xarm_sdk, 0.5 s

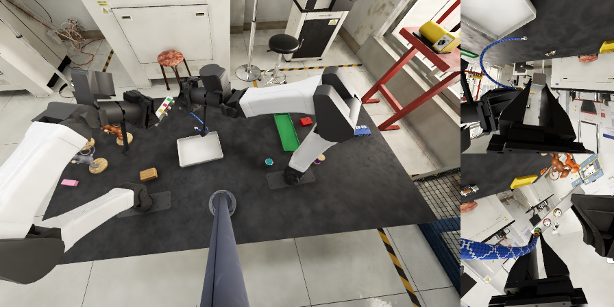R 352 101 205, 56 81 -18, -72 59 37, 11. L 305 193 189, 63 -44 -64, 62 78 8, 21. Camera -98 -11 625, 45 -8 -89, -18 -98 0
right.set_servo_cartesian([352.4, 101.4, 205.1, 116.6, 65.6, 169.7])
right.set_gripper_position(120)
left.set_servo_cartesian([305.0, 192.9, 189.1, 172.8, 50.0, 135.8])
left.set_gripper_position(243)

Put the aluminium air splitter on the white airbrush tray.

right.set_servo_cartesian([356.5, 100.0, 200.6, 90.1, 12.9, 156.7])
right.set_gripper_position(7)
left.set_servo_cartesian([305.4, 193.4, 189.1, 172.8, 50.0, 136.0])
left.set_gripper_position(130)
